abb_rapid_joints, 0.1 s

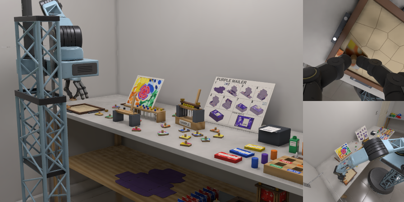R joints -77 65 -24 82 34 41 97, 419 679 92, -1 0 -100, 54 -84 0, 7, tips 0 -16 176, 30 96 176, 0 14 178, -30 96 176. Torso joints 680. Camera -823 -1824 583, 61 77 -19, 79 -62 0
MoveAbsJ [-76.9,64.8,-23.6,81.7,34.0,40.9,96.6], vmax, fine, tool0;
g_MoveTo 6.6;
Set_thumb [0.0,-15.8,175.7];
Set_index [30.3,95.8,175.9];
Set_middle [0.0,14.2,177.8];
Set_ring [-30.3,95.8,175.9];
Set_torso [679.9];

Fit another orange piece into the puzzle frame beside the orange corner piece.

MoveAbsJ [-77.3,68.1,-23.8,79.5,35.6,40.3,97.9], vmax, fine, tool0;
g_MoveTo 0.0;
Set_thumb [0.0,-7.9,172.9];
Set_index [30.3,95.5,176.0];
Set_middle [0.0,2.4,173.0];
Set_ring [-30.3,95.5,176.0];
Set_torso [680.9];
